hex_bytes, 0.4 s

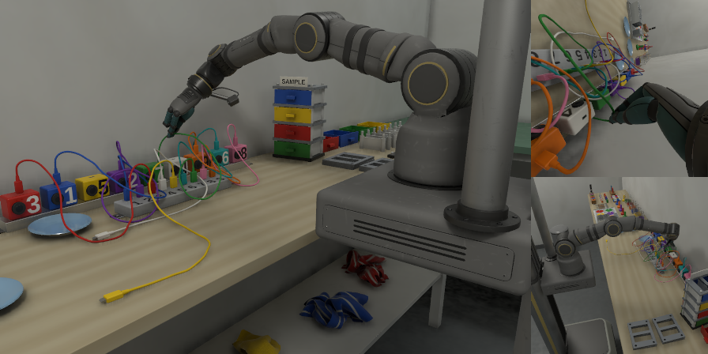R -227 195 1117, -44 86 25, -50 0 -87, 0, tips 13 36 106, 14 45 106, 5 38 53. Base. Camera 326, 0 26 96, 100 0 0

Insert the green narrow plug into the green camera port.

70A80A5F1800800800FEB800800800800800800800800800800800800
